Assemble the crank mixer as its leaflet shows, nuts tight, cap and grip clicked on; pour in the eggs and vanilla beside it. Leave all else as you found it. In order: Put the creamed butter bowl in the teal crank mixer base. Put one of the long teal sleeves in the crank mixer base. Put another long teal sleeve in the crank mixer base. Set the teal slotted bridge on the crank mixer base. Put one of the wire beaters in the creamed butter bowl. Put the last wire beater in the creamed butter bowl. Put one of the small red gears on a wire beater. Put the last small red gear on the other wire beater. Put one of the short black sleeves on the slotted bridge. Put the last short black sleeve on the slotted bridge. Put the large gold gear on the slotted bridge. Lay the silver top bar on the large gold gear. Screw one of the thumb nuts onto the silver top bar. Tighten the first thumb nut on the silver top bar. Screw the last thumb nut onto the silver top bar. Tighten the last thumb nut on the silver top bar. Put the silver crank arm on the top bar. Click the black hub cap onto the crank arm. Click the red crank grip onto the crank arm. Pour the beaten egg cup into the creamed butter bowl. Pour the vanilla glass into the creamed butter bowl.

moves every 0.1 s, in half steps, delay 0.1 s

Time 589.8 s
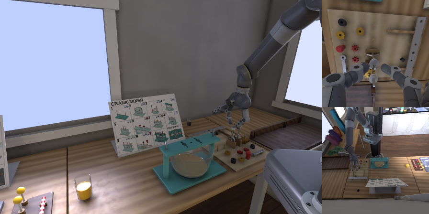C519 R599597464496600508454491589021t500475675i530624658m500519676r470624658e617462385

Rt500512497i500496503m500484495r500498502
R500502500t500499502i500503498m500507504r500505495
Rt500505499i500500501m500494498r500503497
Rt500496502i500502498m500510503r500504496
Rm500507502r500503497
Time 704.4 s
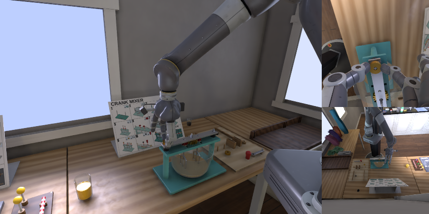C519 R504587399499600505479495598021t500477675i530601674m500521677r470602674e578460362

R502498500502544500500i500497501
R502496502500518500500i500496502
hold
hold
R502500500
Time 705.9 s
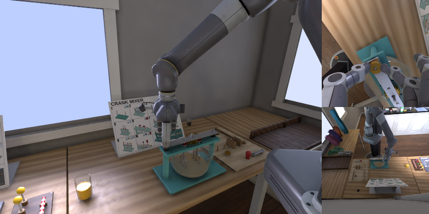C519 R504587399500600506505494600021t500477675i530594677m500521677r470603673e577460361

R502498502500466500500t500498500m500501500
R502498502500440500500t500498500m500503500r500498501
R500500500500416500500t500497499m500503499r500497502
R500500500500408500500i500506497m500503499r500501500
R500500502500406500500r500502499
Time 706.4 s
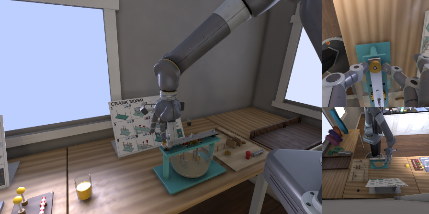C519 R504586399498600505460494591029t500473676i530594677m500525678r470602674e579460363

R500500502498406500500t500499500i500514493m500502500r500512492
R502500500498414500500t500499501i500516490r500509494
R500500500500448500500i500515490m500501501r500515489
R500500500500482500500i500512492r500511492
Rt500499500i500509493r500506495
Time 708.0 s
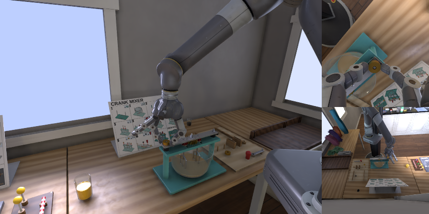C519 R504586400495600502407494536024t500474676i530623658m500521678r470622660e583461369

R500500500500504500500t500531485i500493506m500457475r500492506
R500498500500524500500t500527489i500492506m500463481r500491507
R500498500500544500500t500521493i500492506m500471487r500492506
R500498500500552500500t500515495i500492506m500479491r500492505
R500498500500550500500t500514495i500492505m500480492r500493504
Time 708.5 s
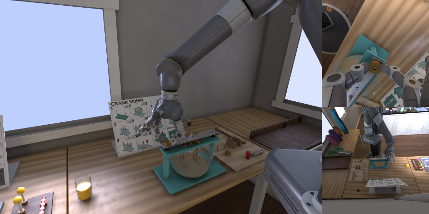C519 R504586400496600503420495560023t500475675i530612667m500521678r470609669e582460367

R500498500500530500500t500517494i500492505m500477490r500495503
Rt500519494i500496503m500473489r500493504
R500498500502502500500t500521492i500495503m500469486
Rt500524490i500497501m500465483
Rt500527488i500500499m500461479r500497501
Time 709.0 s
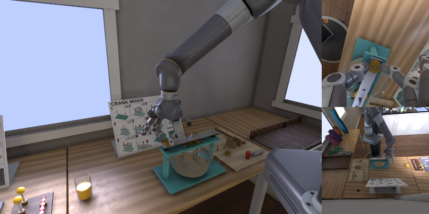C519 R504586400497600504429495570023t500475676i530603673m500521678r470601674e581460366

R500498500500504500500t500531486i500499500m500456475
R500498500500524502500i500495502r500498501
R500498500500544502500i500494503r500497501
R500498500500552500500i500494503m500457476
R498498500500554500500
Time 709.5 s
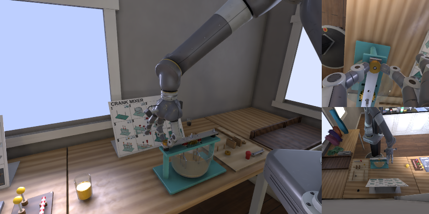C519 R504586400497600505447494584022t500475675i530598675m500520677r470596676e580460364

R498498500500556500500
R498498502500552500500
R498498502500530500500
R498498500500510500500
hold
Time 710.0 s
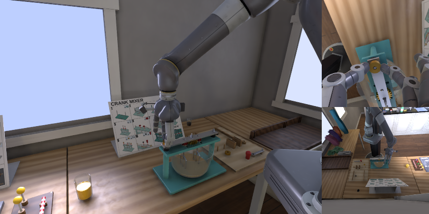C519 R504586400500600505483495598022t500475675i530595676m500521677r470595676e578460362

hold
R500500500500500500500
hold
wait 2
R500500500500500500500
hold
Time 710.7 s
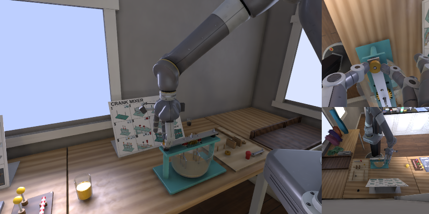C519 R504586400500600505483495598022t500475675i530595676m500521677r470595676e578460362

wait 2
R500498500t500522491m500468485
R498498502500500502500t500507498m500490497
R498498502500486502500t500499500m500501500
R498498502500468500500t500498500m500502500
R498500500500448500500t500497500m500503500
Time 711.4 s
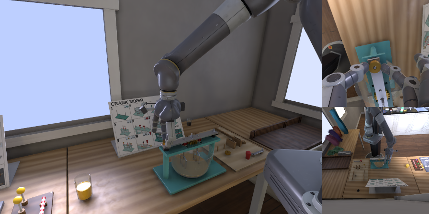C519 R504586400498600505474495596026t500473676i530595676m500522678r470595676e578460362

R500500500500432500500t500497500m500503500
R502498500500426500500m500503500
R502500500500424500500t500499500i500512494m500503500r500512494
R500500500500424500500i500517491m500503500r500517491
R500500500500430500500i500518489r500517490
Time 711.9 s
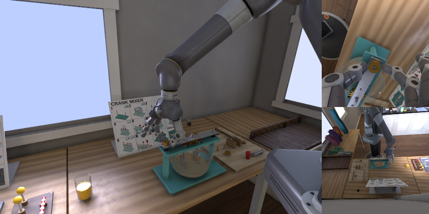C519 R504586400496600503419495559033t500470676i530602673m500526678r470602673e581460366

R500500500500458500500i500513491r500516489
Ri500510492r500513490
Ri500509492
Ri500507494r500505496
R502500500500500500500t500504500m500496500
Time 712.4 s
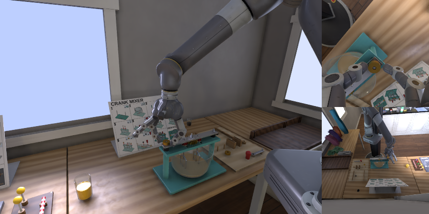C519 R504586400495600502407495536034t500470676i530621660m500528678r470623659e583461369

Rt500505500m500495500r500501499
Rt500505500
Rt500502500m500495500
Rt500499500m500495500
Rt500499500m500499500
Rt500513496i500498502m500484494r500501499
Rt500525491i500495505m500469485r500497502
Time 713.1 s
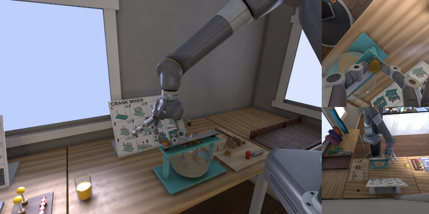C519 R504586400495600502407494536026t500473676i530625657m500521678r470622659e583461369

R500500500500504500500t500533485i500491507m500457475r500493505
R500498502500522500500i500492507r500492506
R500498502500542502500i500492506m500457476r500495504
R500498500500552502500i500492506r500498501
R498498500500552500500i500492505
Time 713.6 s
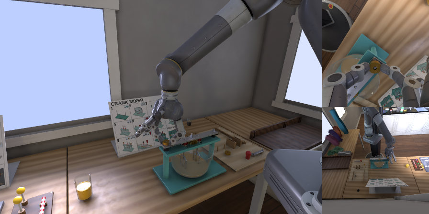C519 R504586400495600502414495551021t500476676i530615665m500520677r470609670e582460368

R498498500500532500500i500492505r500499500
R498498500502512500500i500494504r500495503
Ri500493504r500493504
hold
Rt500524490i500499500m500466483
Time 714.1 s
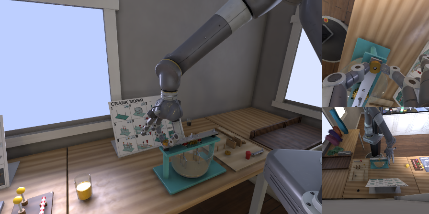C519 R504587400497600504429495570021t500476675i530604673m500520677r470605672e581460366

R500496502t500508497i500503499m500488496r500502499
Rt500499500i500504498m500501500r500504498
R498496500t500498500m500502500
R500492500t500498500i500501499m500503500
R500478500t500497500m500503500
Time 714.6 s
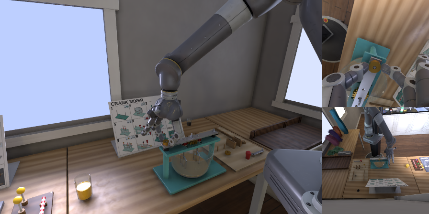C519 R504586400496600504429495570027t500473676i530601675m500523678r470606672e581460365

R504464502t500494500i500517488m500507500r500509494
R533462515t500495500i500515490r500512491
R563468535498496500500t500497500i500518486r500514489
R588478547498494500500i500514489r500511491
R599484554500492500500
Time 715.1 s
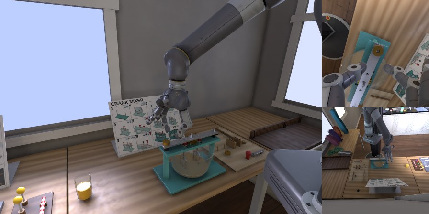C519 R513577405496600504428494569039t500467676i530615665m500529678r470618662e588456362

R603488553500488498500i500508493r500504497
R603490555498486498500r500502498
R603494557498484498500
R603496555500482498500i500503497
R603498555500480498500r500504496
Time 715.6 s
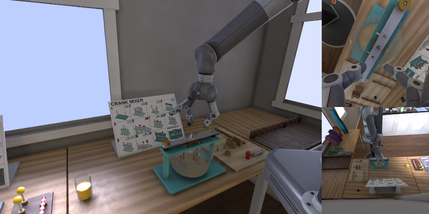C519 R542575420495600503419495559039t500467676i530622659m500530678r470621660e602452359

R603502555500480498500r500505496
R603510557500480498500
R603518555500480498500
R599534552500482498500r500501499
R590550548500482498500
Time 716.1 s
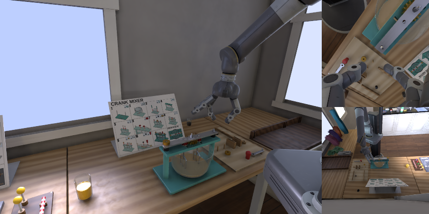C519 R574579437495600501409495540039t500467676i530622659m500530678r470625657e610452363

R572572540502482498500
R553592530502486498500
R532606517502488498500
R515608507502490498500
R504594502502494498500
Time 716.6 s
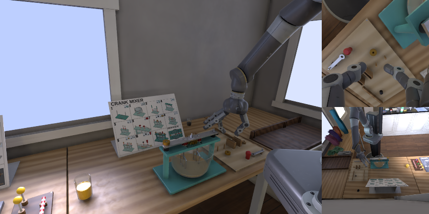C519 R587602444496600500404496528039t500467676i530622659m500530678r470625657e613459379

R500574498502498500500
R500548498502498500500
R500526498
R498514500
R498510500
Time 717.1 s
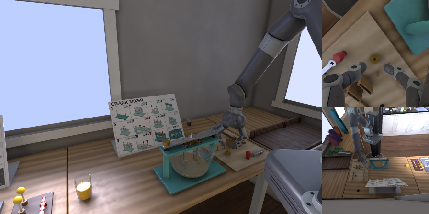C519 R587617444497600501403497526039t500467676i530622659m500530678r470625657e611467391

R500506500
hold
hold
hold
R500518500t500501500i500502498m500499500
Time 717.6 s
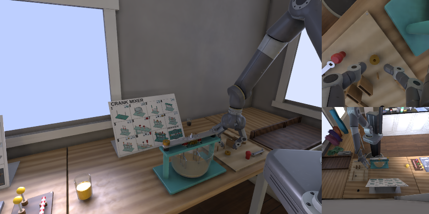C519 R587618444497600501403497526039t500467676i530622659m500530678r470625657e611467392

R500534498i500504497m500500501
R498538500
R498532500i500502498
R500522498
R500512498
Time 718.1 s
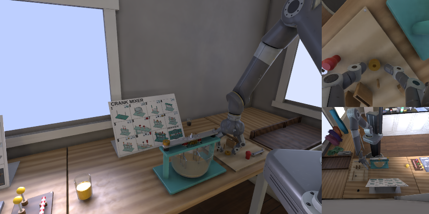C519 R587626444497600501403497526038t500468676i530625657m500530679r470625657e609472397

R500508500m500500499
R500506500
hold
hold
Rt500504500m500496500
Rt500505500
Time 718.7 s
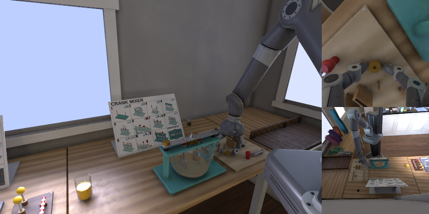C519 R587627444497600501403497526038t500468676i530625657m500530678r470625657e608473398

Rt500505500m500496500
Rt500505500m500496500
Rt500505500m500496500
Rt500505500m500496500
Rt500502500m500496500
Rt500502499m500497499
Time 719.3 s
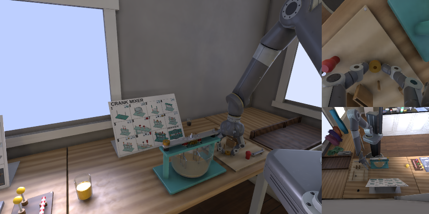C519 R587627444498600501403497526027t500473676i530625657m500523678r470625657e608473398

Rt500505498i500495504m500493498r500496503
Rt500507498i500493506m500492497r500493506
R500500500i500493506r500493506
R500482500i500492506r500492506
R500456500i500492506r500492506
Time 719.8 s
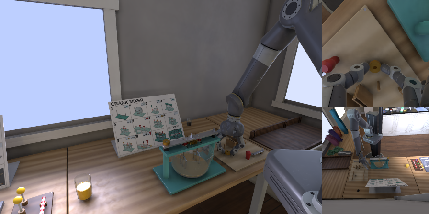C519 R587627444497600501403497526024t500474676i530618663m500522678r470618663e608473398

R500426498i500492506m500492497r500492506
R500404498i500492505r500492505
R500392500i500492505r500492505
R500388500498498500500i500493504m500492498r500494504
R500400500498486500500i500493504r500493504
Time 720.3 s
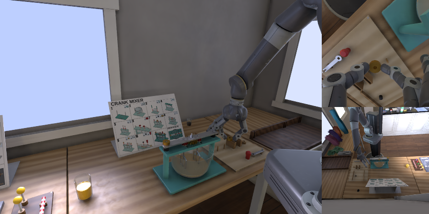C519 R587603444497600502403497525024t500474676i530605671m500522677r470605671e612461383

R500416500498472500500r500496502
R494430501498454500500
R488436497498438500500i500497501r500498501
R475444488498432500500
R462456479500432500500i500497501r500497501
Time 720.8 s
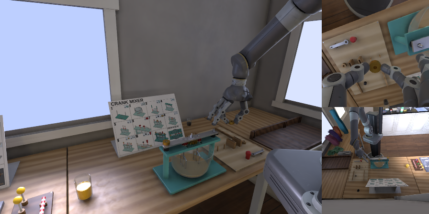C519 R584580442496600499403496478024t500475676i530598675m500522678r470599675e616454368

R450470476500432498500i500497501
R445482473498434498500
R443490471498434500500r500497501
R443494471500432500500
R441496469500432500500
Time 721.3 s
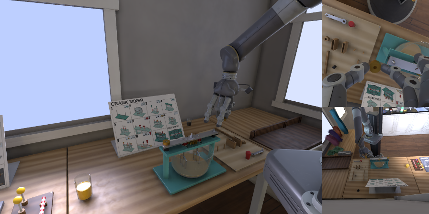C519 R571575436498600498432497427024t500475676i530595676m500522678r470596676e614453365

R441500471498434500500
R450508474498444502500e485504509
R460514477500456502500
R477516486500474500500
R492514495
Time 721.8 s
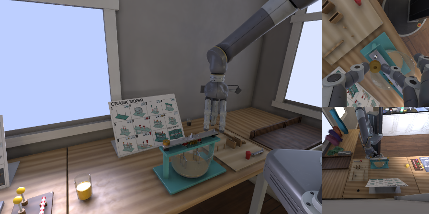C519 R557577428499600497479496402024t500475676i530595676m500522678r470595676e611453367

R498510500500500502500
R500506500
hold
hold
hold
hold
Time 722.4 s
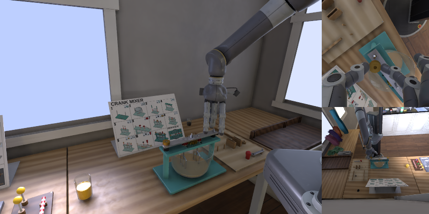C519 R556579428499600496481496402024t500475676i530595676m500522678r470595676e610454369

R506502499500474500500
R512506499500448500500
R514508499500442500500
R512506499502446500500
R508504499502464500500
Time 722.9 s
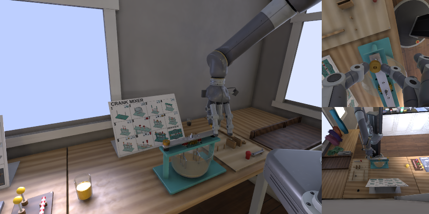C519 R559581428500600497522497403024t500475676i530595676m500522678r470595676e612454370

R504502498500482498500
R502506500
R500512500
R500516500
R500516500
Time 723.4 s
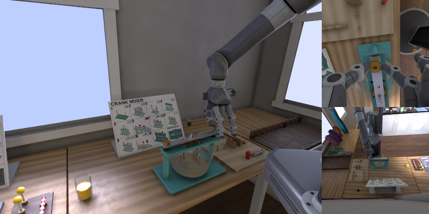C519 R560583428502600497530497405024t500475676i530595676m500522678r470595676e613455371

R500510500
R500506500
hold
hold
R500500500500544500500
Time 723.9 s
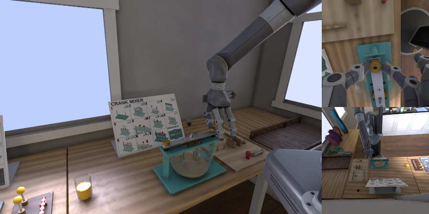C519 R560585428502600497530497405024t500475676i530595676m500522678r470595676e612456373

R500500500500586502500
R500500500500598502500
R502500500500600500500
R502502500500600500500
R502500500500600500500
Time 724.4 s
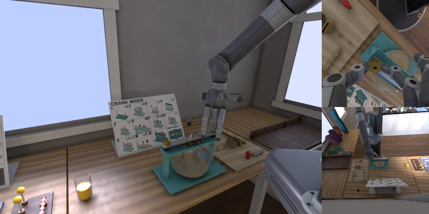C519 R560585428498600497442497419024t500475676i530595676m500522678r470595676e609454369

R502500500500600500500
R502502500500598500500
R502500500500596500500
R502500498500596500500
R502500498500596500500
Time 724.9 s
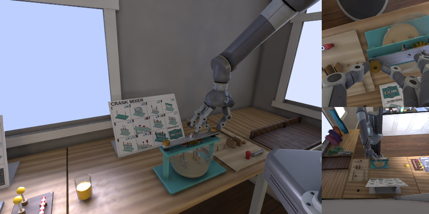C519 R560585428496600500400496492024t500475676i530595676m500522678r470595676e607453366

R502500498500594500500
R502502498500594500500
R500500498498596500500
R500500498498596500500
R500502498500594500500m500490497
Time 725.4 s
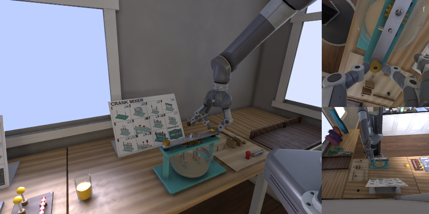C519 R560585428498600502434497575024t500475676i530595676m500523678r470595676e604453363

R500500498500594500500
R500500498500594500500
R500500498500596500500
R500500498500596500500
R498500498500594500500
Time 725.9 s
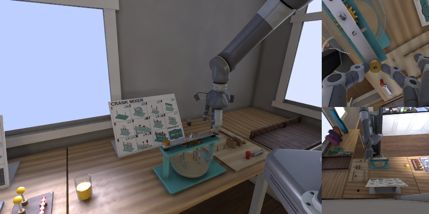C519 R560585428500600503521497598024t500475676i530595676m500523678r470595676e601453361

R498500498500594500500
R500500498500596500500
R498500498500598500500
R498502500500598500500
R498500500500600500500
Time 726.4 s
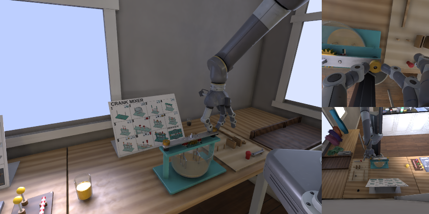C519 R560585428503600502591497540024t500475676i530595676m500522678r470595676e597453361

R498500500500600500500
R500500500500600500500
R500500500500600500500
R498500500500600500500
R498500500500600500500
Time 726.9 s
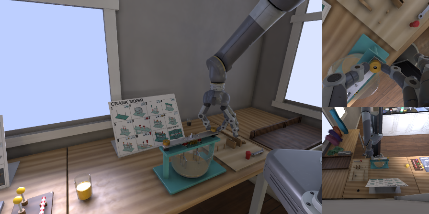C519 R560585428503600498584497446024t500475676i530595676m500522678r470595676e593454361

R500500502500598500500
R500500502500582500500
R500500500500544500500
hold
hold
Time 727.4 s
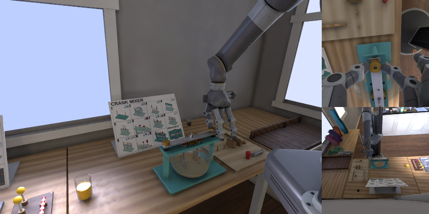C519 R560585428501600497532496405024t500475676i530595676m500522678r470595676e591454360

Rt500504499m500492497
R500500500500494500500t500502500m500497499
R500500500500480500500t500499500m500501500
R500500500500464500500t500498500m500502500
R500500500500438500500t500497500m500503500
R500500500500414500500t500496500m500504500
